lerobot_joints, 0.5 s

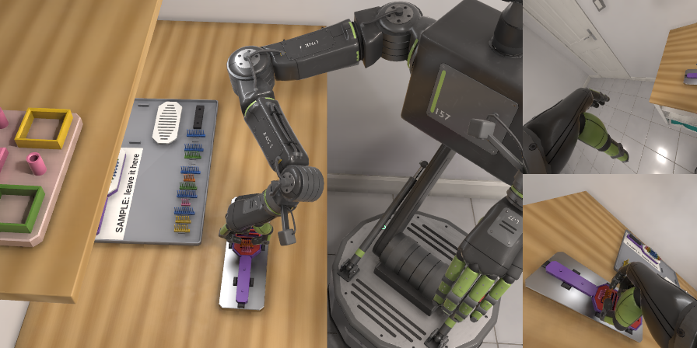R joints 79 36 -88 103 47 -104 114, 516 -199 39, 0 0 -100, 63 -77 0, 10, tips 17 29 106, 18 63 108, 7 43 69, -10 41 61, -22 39 56. L joints 117 49 -76 105 85 -98 56, 463 201 351, 0 0 -100, -100 0 0, 96, tips 15 12 123, 21 -106 124, 4 -106 125, -13 -107 122, -28 -104 102. Torso joints 343. Base. Camera 938 278 1087, -43 -44 -79, -70 71 -1
{"right_j1.pos": 79.3, "right_j2.pos": 35.9, "right_j3.pos": -88.3, "right_j4.pos": 102.9, "right_j5.pos": 46.9, "right_j6.pos": -104.2, "right_j7.pos": 114.2, "right_grip.pos": 10, "right_thumb_x.pos": 17.3, "right_thumb_y.pos": 28.5, "right_thumb_z.pos": 106.4, "right_index_x.pos": 18.3, "right_index_y.pos": 62.7, "right_index_z.pos": 107.8, "right_middle_x.pos": 6.7, "right_middle_y.pos": 43.5, "right_middle_z.pos": 69.3, "right_ring_x.pos": -9.6, "right_ring_y.pos": 41.4, "right_ring_z.pos": 61.4, "right_little_x.pos": -21.6, "right_little_y.pos": 39.4, "right_little_z.pos": 56.1, "left_j1.pos": 117.1, "left_j2.pos": 48.6, "left_j3.pos": -75.7, "left_j4.pos": 105.4, "left_j5.pos": 85.5, "left_j6.pos": -98.3, "left_j7.pos": 55.8, "left_grip.pos": 100, "left_thumb_x.pos": 15.0, "left_thumb_y.pos": 12.0, "left_thumb_z.pos": 123.1, "left_index_x.pos": 21.1, "left_index_y.pos": -105.6, "left_index_z.pos": 124.2, "left_middle_x.pos": 4.0, "left_middle_y.pos": -106.2, "left_middle_z.pos": 125.3, "left_ring_x.pos": -12.5, "left_ring_y.pos": -106.9, "left_ring_z.pos": 121.5, "left_little_x.pos": -28.1, "left_little_y.pos": -104.4, "left_little_z.pos": 102.2, "t1.pos": 342.6, "forward.pos": 0.0, "left.pos": 0.0, "turn_left.pos": 0.0}

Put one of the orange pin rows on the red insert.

{"right_j1.pos": 78.5, "right_j2.pos": 35.7, "right_j3.pos": -88.7, "right_j4.pos": 102.6, "right_j5.pos": 46.2, "right_j6.pos": -103.6, "right_j7.pos": 114.5, "right_grip.pos": 8, "right_thumb_x.pos": 17.1, "right_thumb_y.pos": 29.9, "right_thumb_z.pos": 105.7, "right_index_x.pos": 18.2, "right_index_y.pos": 60.6, "right_index_z.pos": 107.0, "right_middle_x.pos": 6.7, "right_middle_y.pos": 43.5, "right_middle_z.pos": 69.7, "right_ring_x.pos": -9.7, "right_ring_y.pos": 40.6, "right_ring_z.pos": 62.0, "right_little_x.pos": -21.4, "right_little_y.pos": 39.4, "right_little_z.pos": 56.0, "left_j1.pos": 117.1, "left_j2.pos": 48.6, "left_j3.pos": -75.7, "left_j4.pos": 105.4, "left_j5.pos": 85.5, "left_j6.pos": -98.3, "left_j7.pos": 55.8, "left_grip.pos": 100, "left_thumb_x.pos": 15.0, "left_thumb_y.pos": 12.0, "left_thumb_z.pos": 123.1, "left_index_x.pos": 21.1, "left_index_y.pos": -105.6, "left_index_z.pos": 124.2, "left_middle_x.pos": 4.0, "left_middle_y.pos": -106.2, "left_middle_z.pos": 125.3, "left_ring_x.pos": -12.5, "left_ring_y.pos": -106.9, "left_ring_z.pos": 121.5, "left_little_x.pos": -28.1, "left_little_y.pos": -104.4, "left_little_z.pos": 102.2, "t1.pos": 342.6, "forward.pos": 0.0, "left.pos": 0.1, "turn_left.pos": 0.0}
